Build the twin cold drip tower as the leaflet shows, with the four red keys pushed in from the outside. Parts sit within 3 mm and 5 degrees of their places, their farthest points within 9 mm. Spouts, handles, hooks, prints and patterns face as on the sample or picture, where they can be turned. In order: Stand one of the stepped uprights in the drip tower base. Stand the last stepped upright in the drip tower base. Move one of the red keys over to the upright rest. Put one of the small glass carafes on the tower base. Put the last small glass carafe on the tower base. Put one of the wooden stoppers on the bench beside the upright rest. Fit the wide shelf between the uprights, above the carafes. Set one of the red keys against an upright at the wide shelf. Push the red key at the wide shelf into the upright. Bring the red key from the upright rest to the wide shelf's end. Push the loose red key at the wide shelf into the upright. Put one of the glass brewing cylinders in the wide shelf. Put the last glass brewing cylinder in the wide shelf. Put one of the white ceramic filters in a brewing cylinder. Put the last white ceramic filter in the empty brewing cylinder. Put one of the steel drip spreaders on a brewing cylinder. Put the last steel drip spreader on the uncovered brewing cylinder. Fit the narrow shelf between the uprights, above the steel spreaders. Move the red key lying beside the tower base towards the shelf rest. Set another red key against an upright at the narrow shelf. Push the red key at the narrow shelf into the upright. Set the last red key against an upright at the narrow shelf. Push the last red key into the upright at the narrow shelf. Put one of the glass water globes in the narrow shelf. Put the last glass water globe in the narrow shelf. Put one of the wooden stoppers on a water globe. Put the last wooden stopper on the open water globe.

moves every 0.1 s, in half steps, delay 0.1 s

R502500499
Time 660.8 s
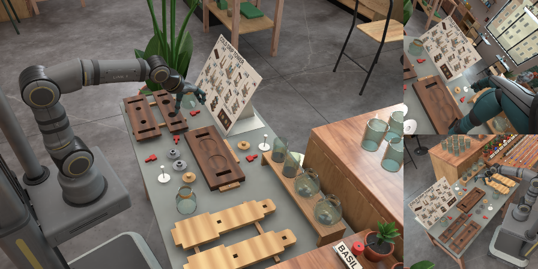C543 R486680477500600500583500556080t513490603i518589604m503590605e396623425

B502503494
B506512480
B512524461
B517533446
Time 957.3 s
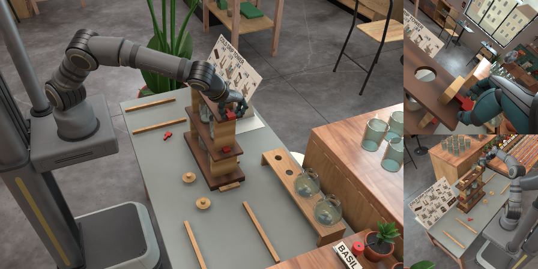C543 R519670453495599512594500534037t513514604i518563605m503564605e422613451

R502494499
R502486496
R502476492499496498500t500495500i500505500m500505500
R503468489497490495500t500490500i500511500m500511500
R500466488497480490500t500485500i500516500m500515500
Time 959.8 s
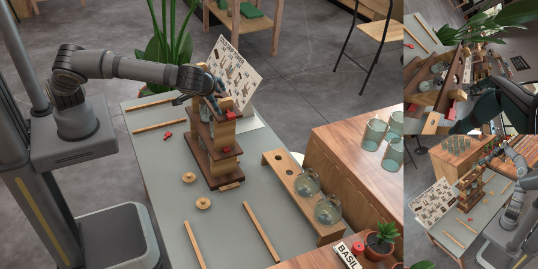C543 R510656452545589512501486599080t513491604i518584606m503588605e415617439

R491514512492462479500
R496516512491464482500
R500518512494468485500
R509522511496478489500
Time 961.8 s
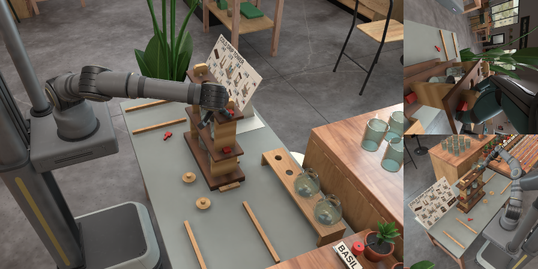C543 R515669457551582528459495591037t515517605i517567609m504566605e428630437

R500502504501496502500t502537483i500474490m500486497
R500500504503496501500t503542480i500469487m500481496
R500500507503494501500t504546476i500467484m500477494
R500500507t504544477m501476494
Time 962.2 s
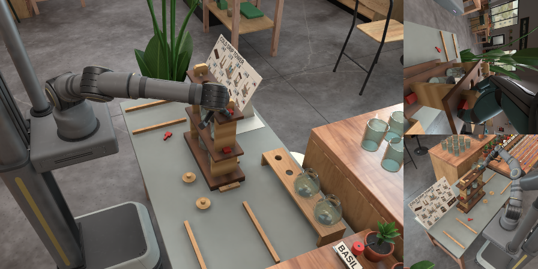C543 R515669457550582529457494590031t514519605i517564607m503564604e429631438

R500500507503496501500
R500500507t504546476i500470488
R500502504504496502500
R501502506
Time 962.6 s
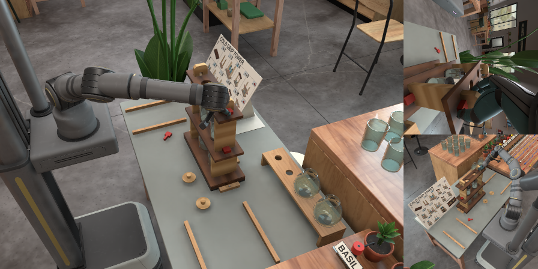C543 R515669458549581531455493589031t514518605i516562606m503562606e430631438

R501500506502496503500
R501500506
R500500504501498502500
R499504503
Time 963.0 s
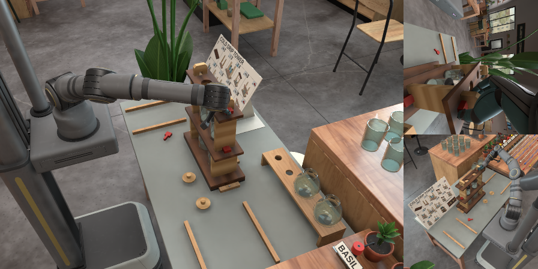C543 R515669458548582532453492588031t512518605i514562606m502561606e431632438

R501508502
R501512502
R501516502
R504518502t504547476
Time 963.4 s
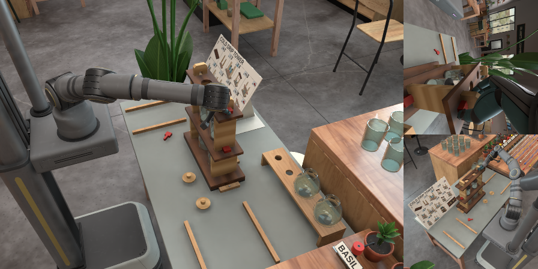C543 R514669459548581533453492588031t512518605i514562606m502561606e431632438

hold
R504514502
R504508502t507547475
R504506502
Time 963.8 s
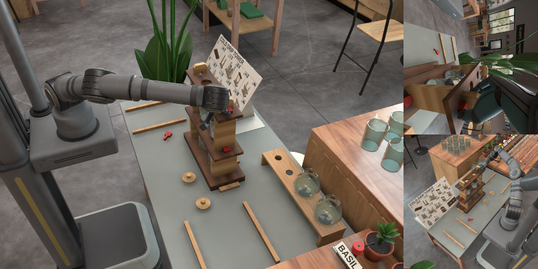C543 R514670459548581533453492588031t512518605i513562606m501561606e430632438

R504504502
hold
R504506502
hold
hold
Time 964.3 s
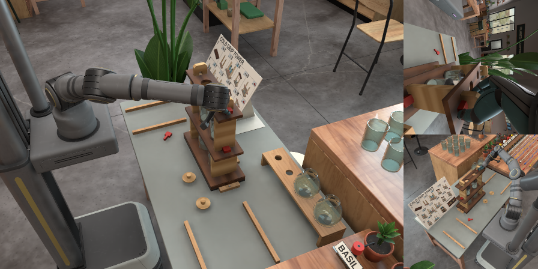C543 R514669459548581533453492588031t513518605i514562606m502561606e430632438

R503500501500500500500
hold
hold
hold
R501500502500500500500
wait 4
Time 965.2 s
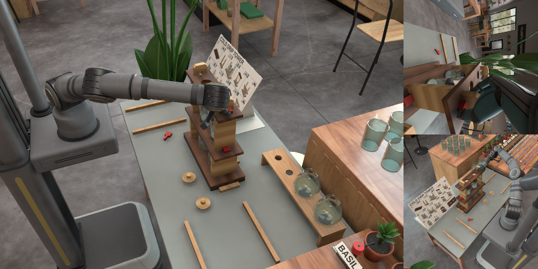C543 R514669459548581532453493588032t513517605i515562606m502562606e430632438

Rt501527492i502484496m501489497
Rt499500500i500499500m500499500
Rt500499500i500501500m500501500
Rt500499500i499502500m500502500
Rt500499500i499502500m500502500
Rt500499500i499502500m500502500
Rt500492498i501507499m500507499
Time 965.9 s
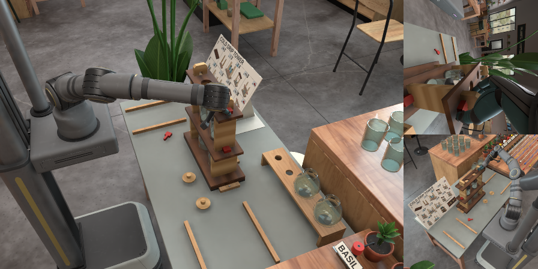C543 R514669459548581533453493588037t513514606i514565606m502564606e430632438

Rt500490498i503510499m501509499
Rt499493499i503507499m501506499
Rt499498500i503502500m501501500
R497496499i502498500
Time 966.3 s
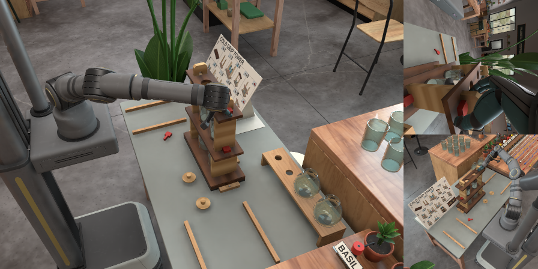C543 R514669459548581533453493588054t513506604i517573605m503572605e430632438

R493492497501500502500t500502500
R484476493
R471458490i500499500
R456444489501508502500t500501500i500499500
